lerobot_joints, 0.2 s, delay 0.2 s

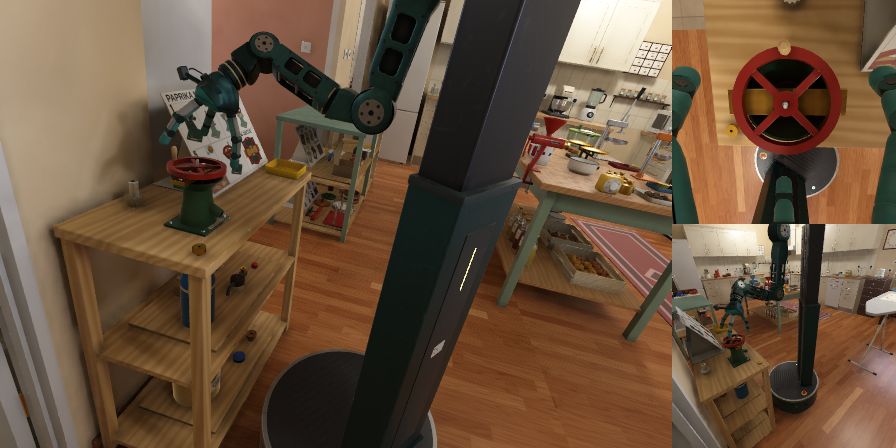R joints -34 2 112 38 -75 119, 374 288 201, 23 22 -95, 8 -98 -21, 148, tips 0 -84 153, 73 42 152, -73 42 152. Torso joints 829. Base. Camera -400 632 438, 62 -66 -43, -67 -73 15
{"j1.pos": -34.2, "j2.pos": 1.9, "j3.pos": 111.7, "j4.pos": 37.7, "j5.pos": -74.7, "j6.pos": 118.6, "grip.pos": 100, "thumb_x.pos": 0.0, "thumb_y.pos": -84.0, "thumb_z.pos": 152.7, "index_x.pos": 73.3, "index_y.pos": 42.3, "index_z.pos": 152.0, "middle_x.pos": -73.1, "middle_y.pos": 42.2, "middle_z.pos": 152.2, "t1.pos": 829.0, "forward.pos": 0.0, "left.pos": 0.0, "turn_left.pos": 0.0}

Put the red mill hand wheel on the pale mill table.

{"j1.pos": -35.6, "j2.pos": 9.9, "j3.pos": 104.5, "j4.pos": 34.1, "j5.pos": -83.5, "j6.pos": 125.7, "grip.pos": 100, "thumb_x.pos": 0.0, "thumb_y.pos": -84.2, "thumb_z.pos": 152.8, "index_x.pos": 72.8, "index_y.pos": 41.9, "index_z.pos": 152.0, "middle_x.pos": -72.7, "middle_y.pos": 41.9, "middle_z.pos": 152.2, "t1.pos": 828.9, "forward.pos": 0.1, "left.pos": 0.0, "turn_left.pos": 0.0}
